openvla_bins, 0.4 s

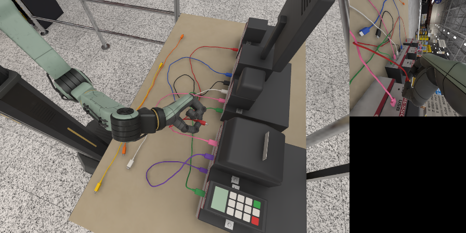R 93 19 558, 80 45 39, 32 -88 35, 0, tips 22 42 129, 25 68 131, 8 54 75, -14 52 67. Base. Camera 679, -5 -46 -89

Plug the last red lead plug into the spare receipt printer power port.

147 133 134 127 127 126 1 128 128 128 128 128 128 128 128 128 128 128 128 128 128 128
